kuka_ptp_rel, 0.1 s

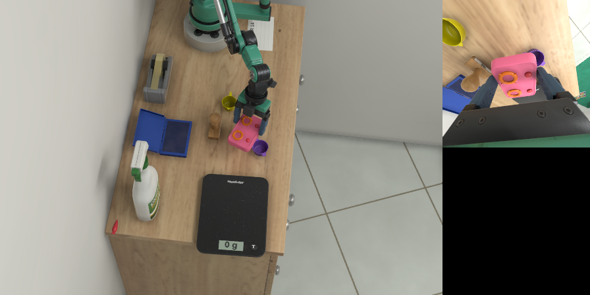R joints -28 29 127 -10 82 52, 352 153 85, 21 -8 -97, 39 92 0, 64. Camera 1365 193 1698, -50 -6 -86, -12 99 1

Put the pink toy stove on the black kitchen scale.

PTP_REL {A1 2.19, A2 3.60, A3 -1.97, A4 0.78, A5 -1.41, A6 -5.68}
GRIP(59.9)
